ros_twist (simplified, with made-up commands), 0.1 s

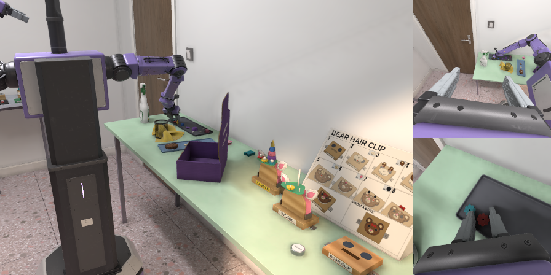R 426 -656 22, 44 -42 -79, -70 -71 -1, 32. L 437 111 637, 17 -87 -47, -98 -12 -15, 94. Base. Camera -1510 108 647, 84 -43 -34, -45 -89 0

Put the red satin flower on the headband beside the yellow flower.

right_twist: {linear: {x: 0.000, y: 0.000, z: -0.005}, angular: {x: 0.00, y: 0.00, z: 0.00}}
right_gripper: {position: 0.024}
left_twist: {linear: {x: 0.000, y: 0.000, z: 0.000}, angular: {x: 0.00, y: 0.00, z: 0.00}}
left_gripper: {position: 0.094}
cmd_vel: {linear: {x: 0.000, y: 0.000}, angular: {z: 0.00}}
